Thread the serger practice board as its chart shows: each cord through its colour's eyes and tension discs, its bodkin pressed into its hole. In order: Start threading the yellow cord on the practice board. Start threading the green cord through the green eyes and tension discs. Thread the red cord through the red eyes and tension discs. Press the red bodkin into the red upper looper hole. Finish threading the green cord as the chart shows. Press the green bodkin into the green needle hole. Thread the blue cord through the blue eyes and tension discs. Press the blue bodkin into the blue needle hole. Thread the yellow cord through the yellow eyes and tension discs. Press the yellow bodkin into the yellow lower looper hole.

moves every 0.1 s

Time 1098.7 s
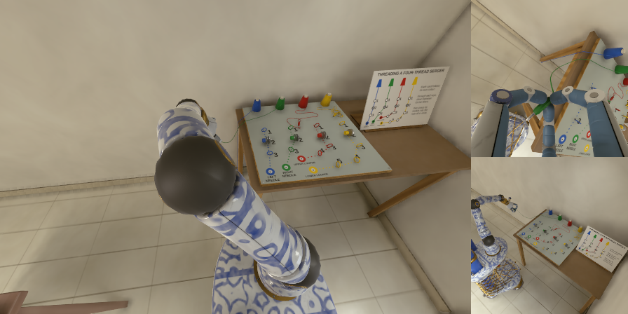C551 R476631381515585551595473516009t500487632i510504631m488506632e486547277 E493551

R486500498 B501486500
R486500498 B501486500
R488500498 B500487500
R488500498500500501500 B500488500
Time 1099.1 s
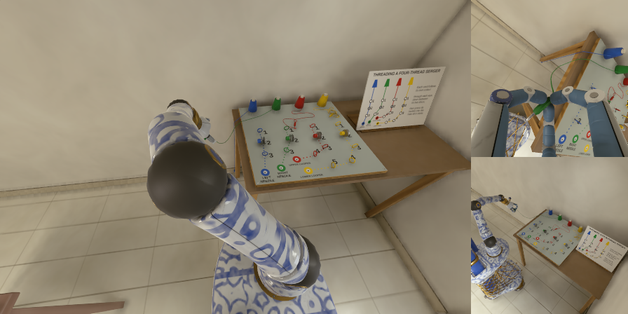C551 R470631380515585551595473516009t500487632i510504631m488506632e484549276 E493551

R488500498 B500488500
R489500499 B500488500
R489499498 B500489500
R490500498 B500490500
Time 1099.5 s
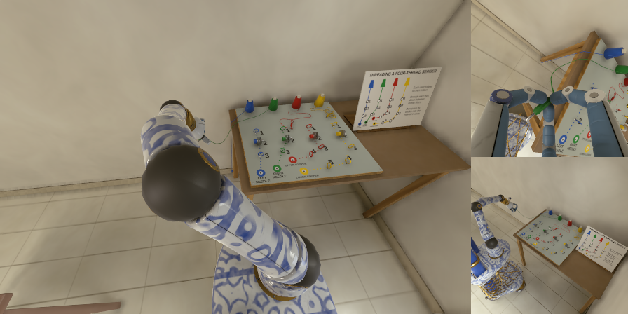C551 R465631379515585551595474516009t500487632i510504631m488506632e482550276 E493551

R490500499 B500490500
R491500499 B500490500
R492500499 B500491500
R492500498 B501492500
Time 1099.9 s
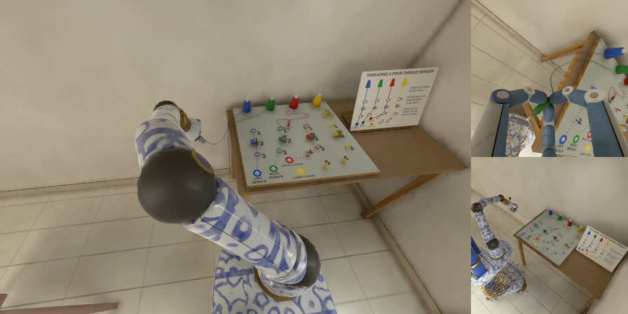C551 R461631379515585551595474516009t500487632i510504631m488506632e480552276 E493551

R492500498 B501492500
R493500500 B500493500
R494499499 B500494500
R494500499 B500494500
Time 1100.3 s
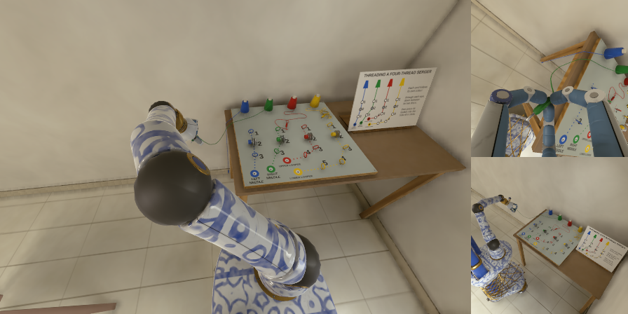C551 R458631379515585551595474516009t500487632i510504631m488506632e479553275 E493551

R495500500 B500494500
R496499499 B500495500
R496500499 B500496500
R497500500 B500497500
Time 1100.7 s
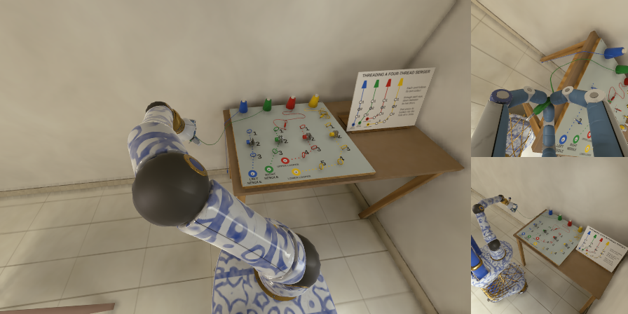C551 R456631378515585551595474516009t500487632i510504631m488506632e478554275 E493551

R498499500t500503499i497499498m503497499 B500498500
R498500500 B500498500
hold
R500499500
